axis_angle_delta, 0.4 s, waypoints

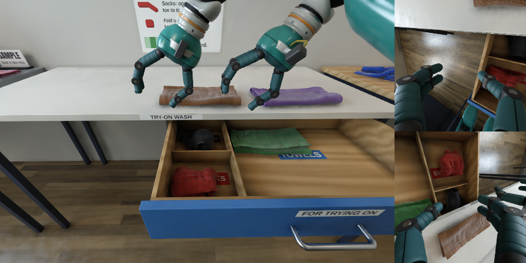R 548 -101 918, 3 54 -84, 3 84 54, 66, tips 0 -42 145, 12 40 147, -12 41 147. L 552 94 919, -2 52 -85, 8 -85 -52, 65, tips 0 42 145, 12 -41 147, -12 -41 146. Base. Head 0 35. Camera 196 0 1063, 81 0 -58, 0 -100 0

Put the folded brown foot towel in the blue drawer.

right position: 0.0 0.9 0.0; rotation: -0.14 -0.05 0.99 3.6; gripper: 6.6; thumb: 0.0 0.1 0.1; index: 0.0 0.0 0.0; middle: 0.0 0.0 0.0
left position: 0.0 -0.2 0.0; rotation: 0.31 0.26 -0.91 1.3; gripper: 6.6; thumb: 0.0 0.1 0.0; index: 0.0 0.0 0.0; middle: 0.0 0.0 0.0
